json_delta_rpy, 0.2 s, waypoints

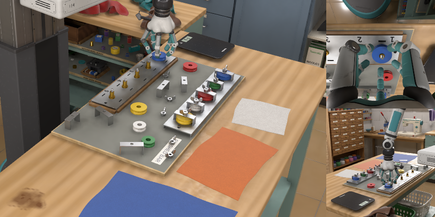R 377 213 67, 0 0 -100, 72 69 0, 62, tips 0 -39 146, 37 -12 146, 23 31 146, -23 32 146, -37 -12 147. Camera 1429 -1388 997, -45 72 -53, 82 57 7

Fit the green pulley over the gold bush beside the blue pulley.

{"arm": {"position": {"x": 16.6, "y": -28.8, "z": 20.1}, "rotation": {"roll": 0.1, "pitch": -0.2, "yaw": 0.8}, "grip": 0.28, "thumb": {"thumb_x": 0.0, "thumb_y": 4.3, "thumb_z": -1.5}, "index": {"index_x": -6.9, "index_y": 1.7, "index_z": -2.0}, "middle": {"middle_x": -4.3, "middle_y": -5.7, "middle_z": -2.0}, "ring": {"ring_x": 3.9, "ring_y": -5.8, "ring_z": -2.0}, "little": {"little_x": 7.6, "little_y": 2.7, "little_z": -2.7}}}
